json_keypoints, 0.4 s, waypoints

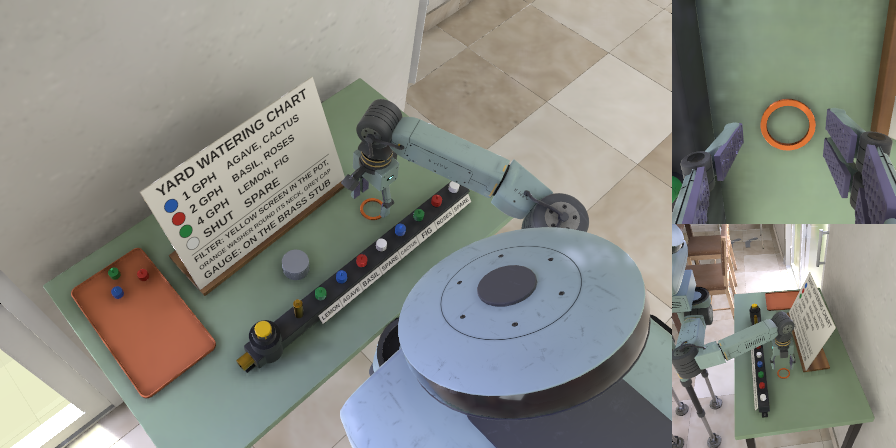R 583 -254 54, -1 1 -100, 100 0 -1, 68. Base. Camera 71 308 1160, 40 -35 -85, -66 -75 0
{"arm": {"points": [583.8, -254.4, 174.4, 538.9, -253.6, 54.6, 627.2, -253.4, 54.1]}, "base": [0.0, 0.0, 0.000]}

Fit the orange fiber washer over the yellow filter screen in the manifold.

{"arm": {"points": [585.7, -266.9, 158.9, 541.3, -266.9, 39.1, 629.6, -266.6, 38.8]}, "base": [0.0, 0.1, 0.000]}
